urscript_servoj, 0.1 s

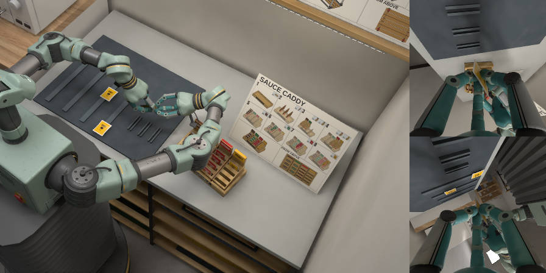R joints 79 32 -90 56 -68 112 11, 516 -116 167, -47 77 -44, -63 6 78, 1, tips 0 -9 146, 8 5 147, -7 2 146. L joints 79 13 -77 103 -139 97 88, 491 -86 167, 20 -36 -91, 86 50 -1, 0, tips 0 12 144, 2 -2 144, -8 -4 143. Torso joints 344. Base. Camera -289 -754 1575, 48 26 -84, 58 -81 9
servoj([1.3771, 0.5530, -1.5682, 0.9780, -1.1855, 1.9464, 0.2000]) # right
rq_move(253) # right
set_thumb([0.000, -0.009, 0.146]) # right
set_index([0.008, 0.005, 0.147]) # right
set_middle([-0.007, 0.002, 0.146]) # right
servoj([1.3795, 0.2303, -1.3355, 1.8041, -2.4269, 1.6933, 1.5414]) # left
rq_move(255) # left
set_thumb([0.000, 0.012, 0.144]) # left
set_index([0.002, -0.002, 0.144]) # left
set_middle([-0.008, -0.004, 0.143]) # left
set_torso([0.344])
set_base([0.000, 0.000, 0.0000])

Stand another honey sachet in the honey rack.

servoj([1.3791, 0.5538, -1.5677, 0.9793, -1.1853, 1.9479, 0.2011]) # right
rq_move(255) # right
set_thumb([0.000, 0.002, 0.140]) # right
set_index([-0.008, -0.006, 0.135]) # right
set_middle([0.007, -0.003, 0.138]) # right
servoj([1.3835, 0.2294, -1.3349, 1.8029, -2.4248, 1.6965, 1.5405]) # left
set_thumb([0.000, 0.007, 0.142]) # left
set_index([-0.004, 0.002, 0.140]) # left
set_middle([-0.002, -0.001, 0.140]) # left
set_base([0.000, 0.000, -0.0002])
